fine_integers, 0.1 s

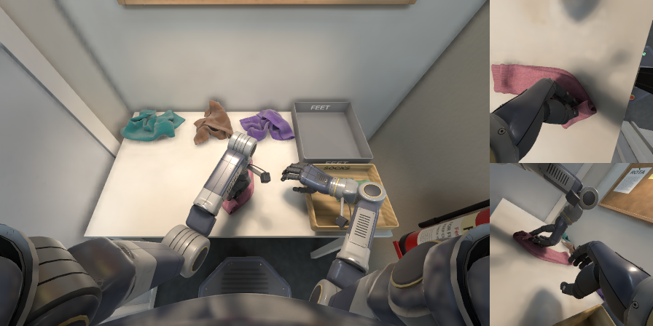R 407 -160 883, 29 50 -82, 42 70 57, 45, tips 15 16 124, 21 77 125, 4 77 125, -12 77 121, -28 79 109. L 376 46 835, -51 52 -69, -48 49 73, 2, tips 14 -38 125, 22 -54 127, 4 -56 126, -13 -47 121, -28 -49 109. Base. Head 0 58. Camera 102 -1 1508, 53 0 -85, 0 -100 0
40661,-15963,88252,7518,27559,8712,4531,1509,1645,12437,2097,7680,12499,387,7672,12528,-1238,7710,12146,-2802,7899,10918,37605,4606,83516,9961,-24394,-10517,173,1447,-3824,12549,2187,-5443,12666,422,-5551,12572,-1282,-4701,12138,-2806,-4932,10943,0,0,0,-12,10122

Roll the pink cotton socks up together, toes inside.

40656,-15943,88255,7515,27560,8707,4545,1512,1656,12438,2026,7666,12564,378,7676,12520,-1236,7715,12142,-2793,7905,10915,38200,4016,83339,10227,-24440,-10195,0,1701,-5785,11802,2033,-4218,12209,448,-5045,12357,-1270,-4738,12110,-2798,-4929,10943,-10,-5,-3,-12,10122
